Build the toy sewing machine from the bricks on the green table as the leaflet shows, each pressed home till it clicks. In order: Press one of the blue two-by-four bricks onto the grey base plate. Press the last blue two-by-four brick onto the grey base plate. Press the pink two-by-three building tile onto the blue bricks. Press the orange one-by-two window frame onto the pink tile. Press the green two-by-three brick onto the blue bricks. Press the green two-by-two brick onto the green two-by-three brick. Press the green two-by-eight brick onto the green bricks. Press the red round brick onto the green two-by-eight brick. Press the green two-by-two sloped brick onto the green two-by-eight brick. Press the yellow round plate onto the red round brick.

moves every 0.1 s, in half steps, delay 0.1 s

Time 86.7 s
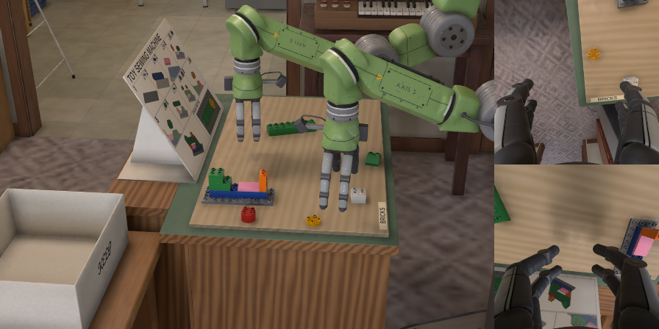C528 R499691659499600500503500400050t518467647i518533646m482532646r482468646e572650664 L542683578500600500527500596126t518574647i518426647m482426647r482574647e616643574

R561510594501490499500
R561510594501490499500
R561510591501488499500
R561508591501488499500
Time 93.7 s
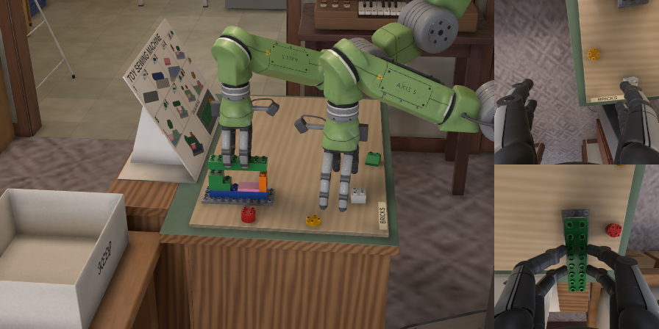C528 R492690620500600500489500401025t519480645i518521646m482520645r482479645e562646646 L542683578500600500527500596126t518574647i518426647m482426647r482574647e616643574

R500508500
R501510501
R503508503
R501506501
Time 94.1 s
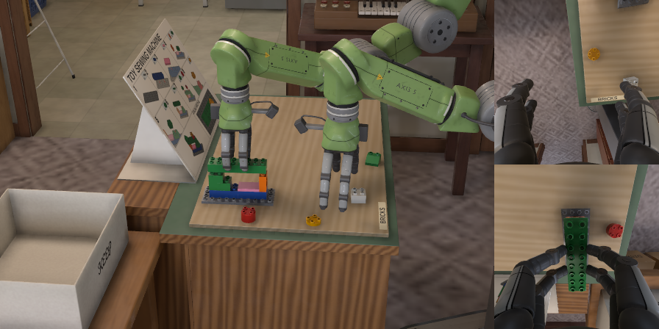C528 R491691619500600500490500401025t519480645i518521646m482520645r482479645e562647646 L542683578500600500527500596126t518574647i518426647m482426647r482574647e616643574

R501504501
R501502499
R501500499
R501500499
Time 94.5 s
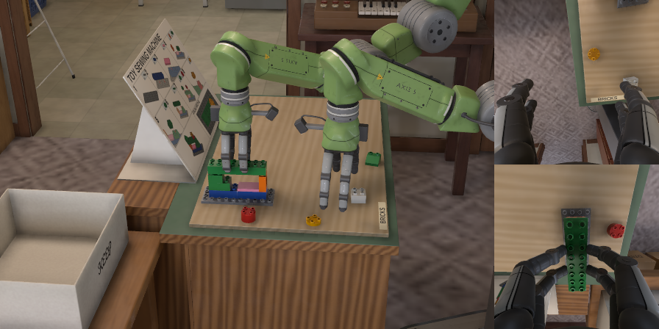C528 R491692619500600500490500401025t519480645i518521646m482520645r482479645e562647646 L542683578500600500527500596126t518574647i518426647m482426647r482574647e616643574

R504500498
hold
R506500500
R506500502
R504500504
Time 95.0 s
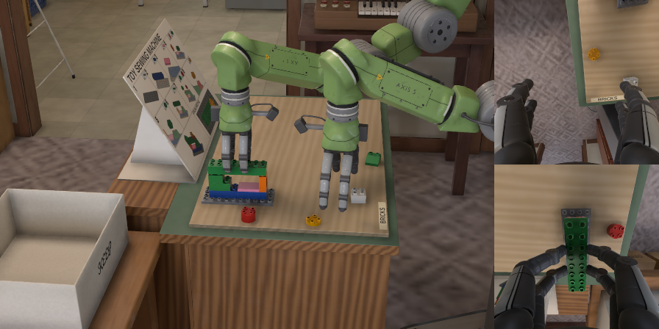C528 R491692619500600500490500401025t519480645i518521646m482520645r482480645e562647646 L542683578500600500527500596126t518574647i518426647m482426647r482574647e616643574

R502500504
R499502504
hold
R499502501
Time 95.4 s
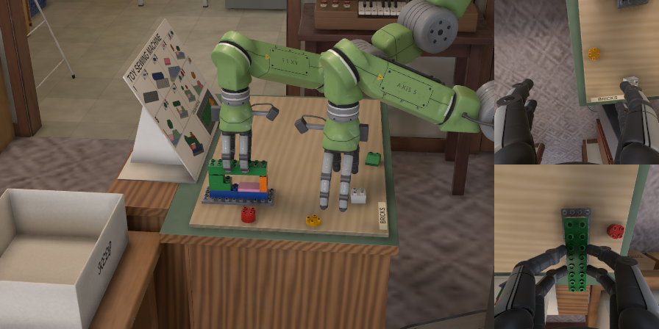C528 R491693620500600500490500401025t519480645i518521646m482520645r482480645e562647646 L542683578500600500527500596126t518574647i518426647m482426647r482574647e616643574

R500504500
R501506501
R501514501
R501520501t500526488i500461478
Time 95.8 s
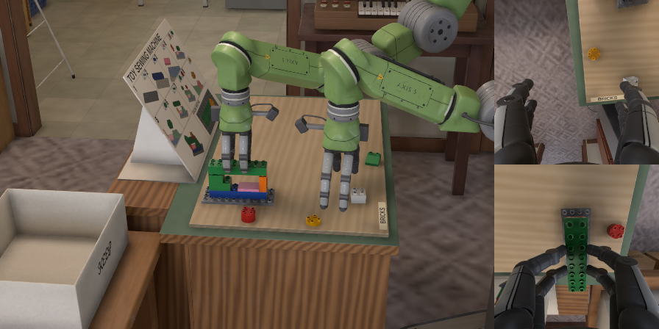C528 R491693619500600500490500401025t519480645i518521646m482520645r482480645e562647646 L542683578500600500527500596126t518574647i518426647m482426647r482574647e616643574

R501526501
R501528501
Rt500527487
R501526501
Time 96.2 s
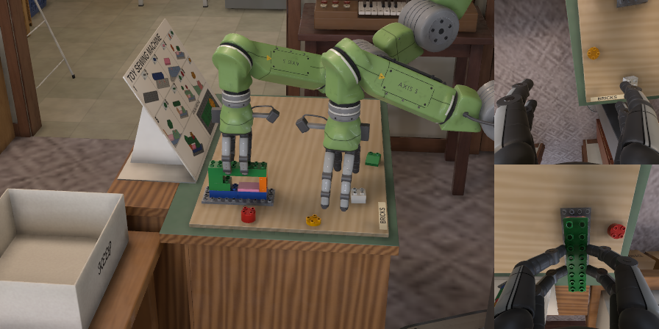C528 R491694619499600500489500401025t519480645i518520645m482520645r482480645e562648646 L543683578500600500527500596126t518574647i518426647m482426647r482574647e616643574

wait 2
R501512501t500514495i500479492m500479492r500521492
R501500501t500500501i500499500m500499500r500501500
R501498501t500499500i500501500m500501500r500499500
Rt500499500i500501500m500501500r500499500
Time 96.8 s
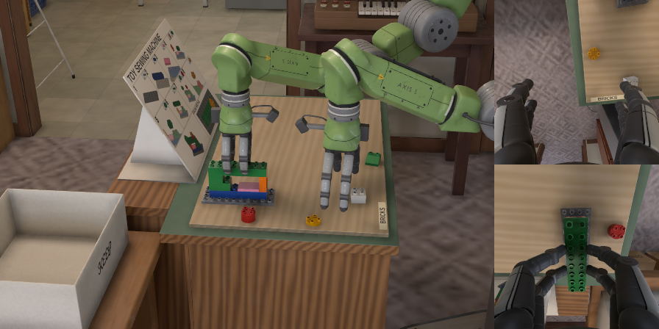C528 R491693619500600500490500401026t519479646i518521645m482521645r482478645e561647646 L542683578500600500527500596126t518574647i518426647m482426647r482574647e616643574

Rt500499499i500501500m500501500r500499500
Rt500498500i500502500m500502500r500499500
R503496500t500497500i500503500m500503500r500498500
R503486500t500498500m500503500
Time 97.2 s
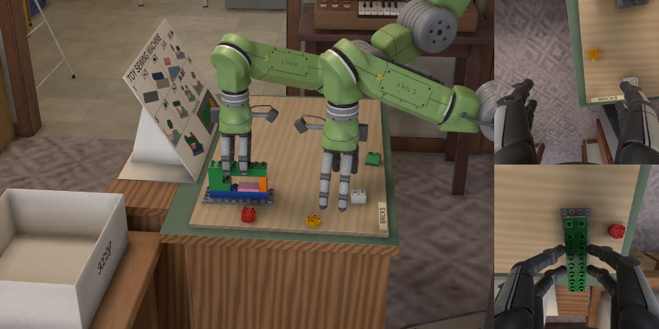C528 R491693619500600500490500401031t519476646i518523646m482523646r482476645e562648646 L542683578500600500527500596126t518574647i518426647m482426647r482574647e616643574

R503470497
R502456480500496500500t500499501i500502501m500502501r500498501
R502452459500492500500
R504480432500490500500t500499501
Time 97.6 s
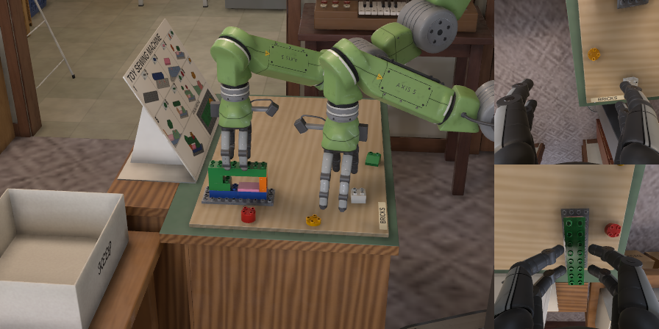C528 R491689618500600500491500400036t519474646i518526646m482526646r482475646e561645645 L542683578500600500527500596126t518574647i518426647m482426647r482574647e616643574

R506518415500486500500
R505548416500486500500r500499500
R503554430499488501500
R503550454499492501500
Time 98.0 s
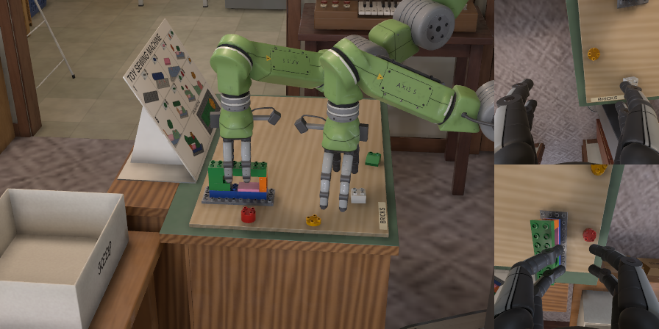C528 R492692601501600501500501400038t519473647i518527647m482527647r482473646e559641635 L542683578500600500527500596126t518574647i518426647m482426647r482574647e616643574

R503538479
R502520494
hold
hold
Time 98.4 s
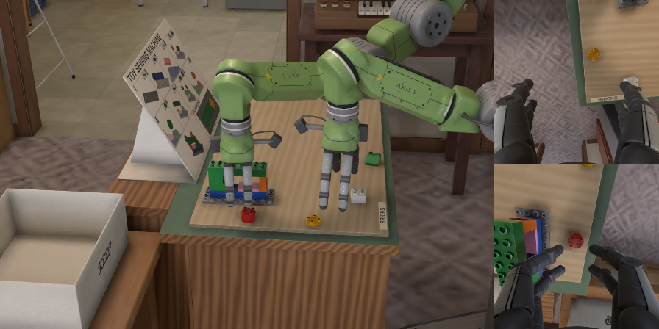C528 R492699596501600501503501400038t519473647i518527647m482527647r482472646e559641634 L542683578500600500527500596126t518574647i518426647m482426647r482574647e616643574

hold
R501510501
R503522503
R504536504
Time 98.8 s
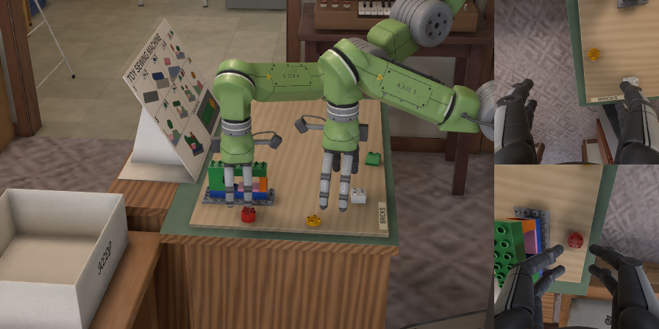C528 R492700596500600500503500400038t519473647i518527647m482527647r482472646e559642634 L542683578500600500527500596126t518574647i518426647m482426647r482574647e616643574

R503542503
R503536503
R501524501
R503512503
